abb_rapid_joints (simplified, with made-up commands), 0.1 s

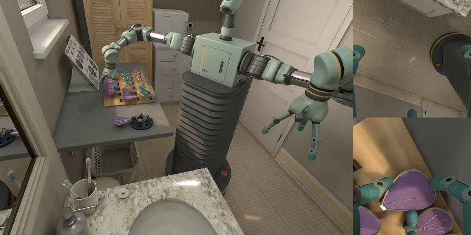R joints 109 82 -124 102 -120 83 -92, 407 -528 51, 9 -6 -99, -2 -100 6, 64, tips 0 -40 147, 35 20 146, -35 20 147. L joints 115 78 -88 104 -140 150 -100, 373 476 276, 0 0 -100, 40 -91 0, 142, tips 0 82 147, 71 -41 147, -71 -41 147. Torso joints 348. Base. Camera 985 470 645, -65 -50 -58, -65 75 9
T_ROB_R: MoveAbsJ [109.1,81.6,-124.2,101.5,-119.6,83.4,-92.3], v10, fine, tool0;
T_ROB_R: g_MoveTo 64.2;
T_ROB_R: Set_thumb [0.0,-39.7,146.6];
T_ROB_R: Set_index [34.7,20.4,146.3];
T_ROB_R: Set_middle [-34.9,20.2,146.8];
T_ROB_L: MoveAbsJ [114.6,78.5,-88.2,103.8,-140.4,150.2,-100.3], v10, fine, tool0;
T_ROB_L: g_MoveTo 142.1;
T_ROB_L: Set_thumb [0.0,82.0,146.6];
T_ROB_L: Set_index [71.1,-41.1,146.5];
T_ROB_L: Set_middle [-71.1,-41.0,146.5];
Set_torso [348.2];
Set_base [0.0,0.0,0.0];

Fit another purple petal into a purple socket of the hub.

T_ROB_R: MoveAbsJ [109.1,81.5,-124.2,101.5,-119.6,83.3,-92.3], v10, fine, tool0;
T_ROB_R: g_MoveTo 58.3;
T_ROB_R: Set_thumb [0.0,-35.9,146.1];
T_ROB_R: Set_index [31.2,18.2,146.3];
T_ROB_R: Set_middle [-30.1,17.4,145.9];
Set_base [0.1,-0.1,0.0];
